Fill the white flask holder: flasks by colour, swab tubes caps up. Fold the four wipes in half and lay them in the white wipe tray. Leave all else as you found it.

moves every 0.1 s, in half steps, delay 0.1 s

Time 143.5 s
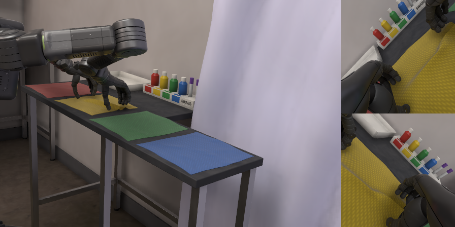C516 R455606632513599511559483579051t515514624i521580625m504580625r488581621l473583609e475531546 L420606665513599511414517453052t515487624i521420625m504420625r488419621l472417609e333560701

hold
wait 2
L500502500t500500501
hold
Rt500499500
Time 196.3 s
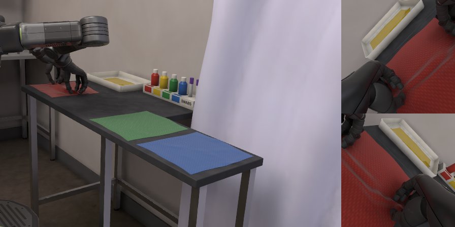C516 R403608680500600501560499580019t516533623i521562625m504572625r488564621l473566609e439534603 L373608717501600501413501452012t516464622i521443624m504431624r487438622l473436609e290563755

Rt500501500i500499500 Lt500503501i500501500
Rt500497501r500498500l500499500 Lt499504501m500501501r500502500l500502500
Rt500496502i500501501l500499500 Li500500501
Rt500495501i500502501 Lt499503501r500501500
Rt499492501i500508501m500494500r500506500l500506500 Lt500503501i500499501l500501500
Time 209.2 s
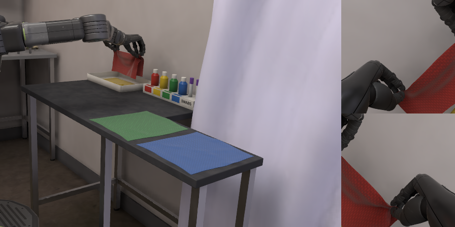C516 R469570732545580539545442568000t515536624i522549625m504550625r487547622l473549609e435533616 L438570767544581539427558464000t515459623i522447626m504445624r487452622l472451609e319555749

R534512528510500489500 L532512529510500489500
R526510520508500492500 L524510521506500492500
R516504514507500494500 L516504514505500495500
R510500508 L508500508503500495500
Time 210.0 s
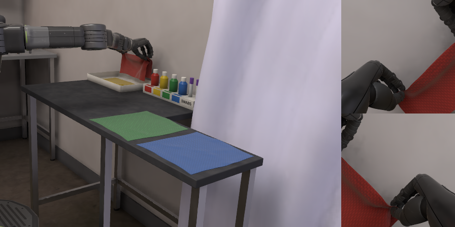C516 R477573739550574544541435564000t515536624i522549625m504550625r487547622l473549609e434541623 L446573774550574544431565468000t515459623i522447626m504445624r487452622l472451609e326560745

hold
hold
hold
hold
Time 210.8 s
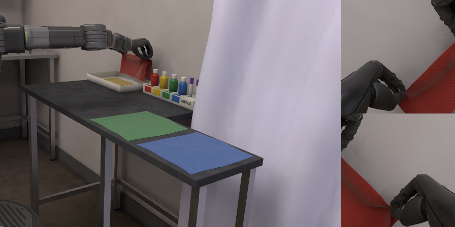C516 R477573739550574544541434563000t515536624i522549625m504550625r487547622l473549609e434541623 L446574774550574544431565468000t515459623i522447626m504445624r487452622l472451609e326560745

R495518495 L495514497e499508498
R492526494500502500500 L492522494e496516499
R489526490 L489524490e494516500
R484524486499500502500 L484524486499500502500
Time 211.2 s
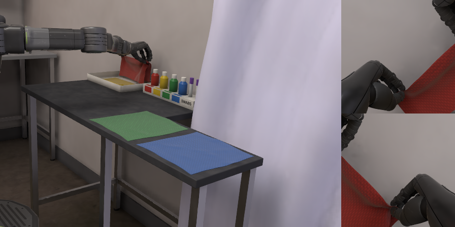C516 R476578738551574544541434563000t515536624i522549625m504550625r487547622l473549609e434544623 L445577773550574544431565468000t515459623i522447626m504445624r487452622l472451609e325561745

R481518482497500503500e504498491 L481518484497500503500
R480516480495500503500 L479516483495500505500
R478516481495500503500 L478516481495500505500
R479516483495500505500 L479516483495500505500
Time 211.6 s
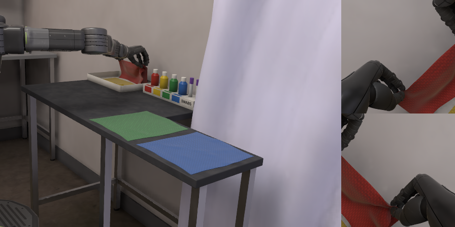C516 R472582735549576542543437565000t515536624i522549625m504550625r487547622l473549609e435545621 L442582770548577542430563466000t515459623i522447626m504445624r487452622l472451609e322563746

R479518483496500507500 L478518481495500505500
R481516482496500507500 L479518483495500505500
R481518482493500506500 L479518483496500507500
R481518482493500506500 L481516484494500508500
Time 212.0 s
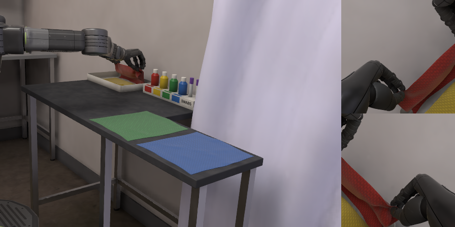C516 R468586731545580540546441567000t515536624i522549625m504550625r487547622l473549609e436545618 L437586766545580540428559464000t515459623i522447626m504445624r487452622l472451609e319565748

R481518482493500506500 L481518482494500508500
R481518482494500508500 L481518484493500506500
R481518484494500508500 L481518482493500506500
R481518484494500508500e501494496 L479518485494500508500
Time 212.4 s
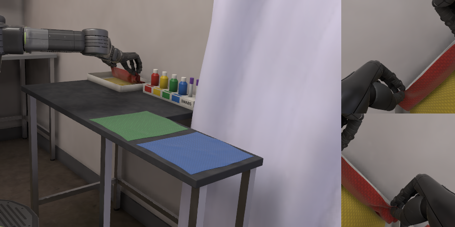C516 R464591728541584536548446569000t515536624i522549625m504550625r487547622l473549609e436545616 L434591763541584536425554462000t515459623i522447626m504445624r487452622l472451609e317566748

R481520482494500508500e501494498 L481518482494500508500
R481518482494500508500 L481518484494500508500
R481518484494500508500 L481518484494500508500
R481516484492500508500 L481518484494500508500e495494503
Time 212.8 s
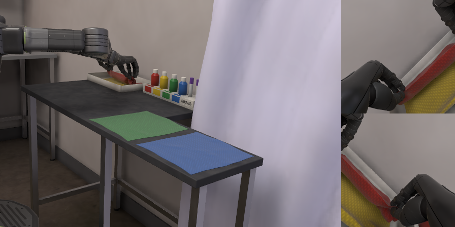C516 R460595724537587532551452571000t515536624i522549625m504550625r487547622l473549609e437545615 L430595760537587532422548459000t515459623i522447626m504445624r487452622l472451609e315567749

R481518482492500508500 L481518482492500508500
R481518484492500508500 L481516484492500508500
R481518484492500508500 L481518484492500510500
R484516486494500508500 L482516486494500508500
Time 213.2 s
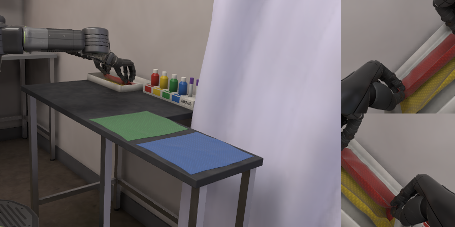C516 R457600721531591527554460574000t515536624i522549625m504550625r487547622l473549609e437544614 L426600756531591527419541457000t515459623i522447626m504445624r487452622l472451609e313566750

R486512487495500505500 L484512488495500505500
R489510489497500505500 L489510490495500505500
R492504494497500503500 L492506494
R495502497
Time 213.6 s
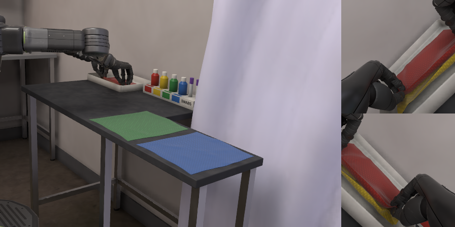C516 R454603719528593524556464575000t515536624i522549625m504550625r487547622l473549609e437545613 L423603754527593524418535456000t515459623i522447626m504445624r487452622l472451609e312567750

R498498499
hold
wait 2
L499496498i498512496
R499496498500498500500t501510497i499499499m500502499r499506501l499505501 L499496496t501495498i499506498m500498500r500495501l499495501
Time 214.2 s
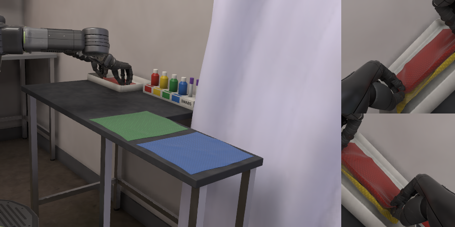C516 R454603719527593523556465575000t515536624i522549625m504550625r487547622l473549609e437544613 L423603754527593524418535456000t515459623i522447626m504445624r487452622l472451609e312567750

Rt501498499i499511501m499511500r500513501l498517501 L499496496t501507500i500491501m500491501r500490500l499487501
R499494498t500490500i500519500m500518500r500523502l498521501 L499494498t501515501i500484500m500487501r500480500l499480501
R498492499t501487500i500519499m500516500r500516499l500515499 L499492498t501515501i500482500m500488501r500485500l500485500
R498486499t500489501r501510499l501506499 L498486499i500487499r501492499l501493499
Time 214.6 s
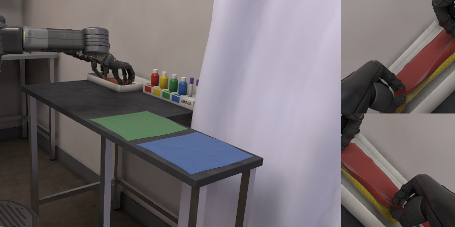C516 R454603719527593523555465576015t515532624i521560626m504563625r487563623l470566611e438544612 L423602754527593524418535455016t515468624i521439628m504435625r487439622l471435611e312567750

R498482499501500502500i500506500m500504500r500504498l502504499 L497480497499502502500t500505500i500494498r500495500l501495499
R497474497499500502500t500499500e499480502 L498474499497500503500i500499499
R497468495497500503500r500501500e498472501 L497468497497500503500r500496500
R495460495497500505500e498468501 L495462495497500503500
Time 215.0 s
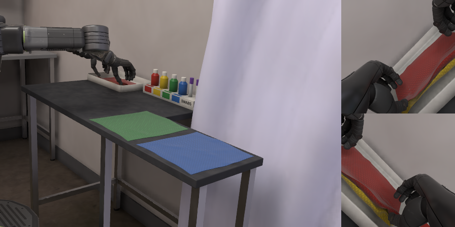C516 R454599718526594523555466576031t515524624i521570625m504569625r487570621l472571610e438542612 L423599754526594522417533455030t515476624i521431625m504431626r487431622l472429610e312565750

R492460492495500505500i500499500 L490458492495500505500
R489458490493500506500 L487458491494500508500
R487458489494500508500 L487458489494500508500
R486464487494500508500 L486466487496500507500
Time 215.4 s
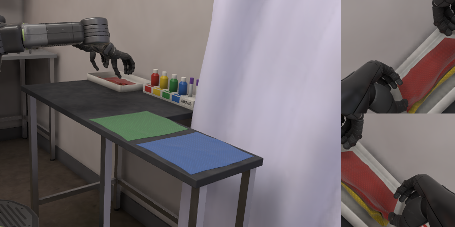C516 R452591717522596519557471577030t515524624i521569625m504570625r488570622l473572609e437535611 L421591752522596519416528454030t515476624i521431625m504431626r488430621l472428610e313560751

R489478490 L491478490497500505500
hold
hold
L498498501
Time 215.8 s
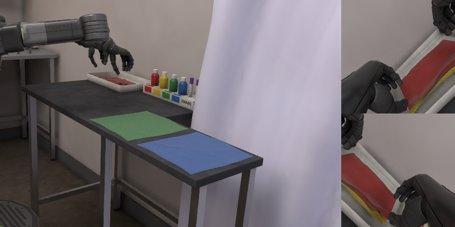C516 R450587715520597517557474578030t515524624i521569625m504570625r488570622l473572609e437532610 L420587750519597517415525454030t515476624i521431625m504431626r488430621l472428610e313557752

hold
R495498495t500494500i500506500m500506500r500506500l500506500 L495496495t500505500i500495500m500494500r500495500l501495500
R490498492499500502500t500488500i500512500m500512500r500511500l500510500 L492498492498500501500t500511500i500489500m500489500r500489500l501490500
R481496484t500483500i500517500m500516500r500516500l500516500 L481498484497500503500t500516500i500484500m500485500r500487500l500484500
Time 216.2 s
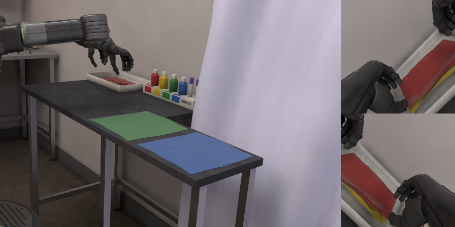C516 R450588715519597517557475578035t515522624i521572625m504572625r488573622l472575610e437532610 L419587750519597517415525454035t515478624i521428625m504428626r488427622l472426610e313557752

R470496473497500505500t500484500i500515500m500515500r500513500l501513499 L470498473497500505500t500516500i500484500m500485500r500486500l500485499e485492506
R459496463493500506500t500490500r500510500l501507499 L459496463495500505500i500490500r500490500
R451498455492500508500l500503499e501484479 L451496455493500506500
R447500454492500508500e501484479 L447500454492500508500r500497500
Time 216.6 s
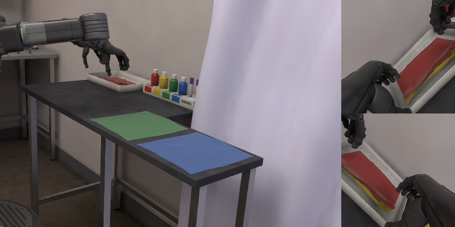C516 R443587709516598514558479579069t515505624i521589625m504589625r488588622l474587610e438531607 L413587744516598514414521453069t515495624i521411625m504412626r488412622l472409609e310556753

R446502452492502508500e502488477 L447502454492500510500
R447504454492500508500e501492481 L449506456492500510500
R448506454492500508500 L449508456494500508500
R446510452494500508500 L448510454494500508500
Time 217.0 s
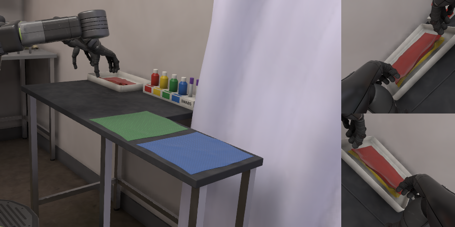C516 R432588699510599509559487579070t515504624i521589625m504590625r488590622l473590609e438528602 L402588735510599509413513452070t515496624i521411625m504411626r487410622l473409609e306556754

R447514454494500508500 L451514455494500508500
R449516456494500508500 L451516457494500508500
R449516456492500508500e501500489 L451516457492500508500
R451516457493500506500e500496492 L454514460494502508500e486500504
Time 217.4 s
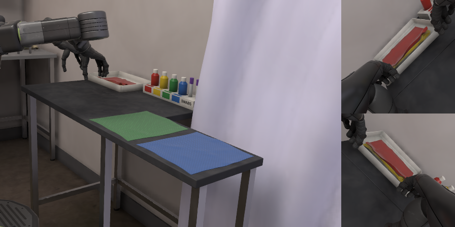C516 R421592690505600505560493580070t515504624i521589625m504590625r488590622l472590609e438529598 L391592726506600505413507451070t515496624i521411625m504411626r487410622l473409609e302558755

R454514460493500506500 L457514464496500507500
R463510468495500505500 L466510472495500505500
R476506479 L478508479
R487502489499500502500 L489502489
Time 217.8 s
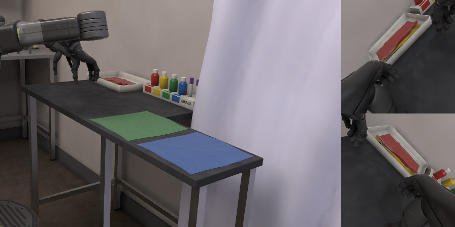C516 R413595682501600501560499580070t515504624i521589625m504590625r488590622l472590609e439529596 L384595719501600501413502451070t515496624i521411625m504411626r487410622l473409609e300559755

hold
hold
hold
B500498500
B500493500
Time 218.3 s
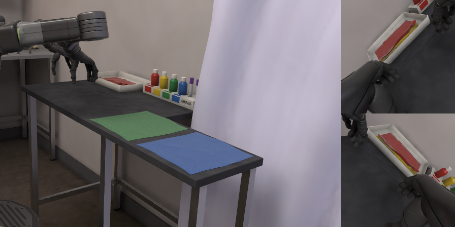C516 R412595682500600501561499580070t515504624i521589625m504590625r488590622l472590609e439529596 L383595718501600500413501452070t515496624i521411625m504411626r487410622l473409609e299559755

B499486500
B498478500
L502496493501500502500 B498470500
B498464500
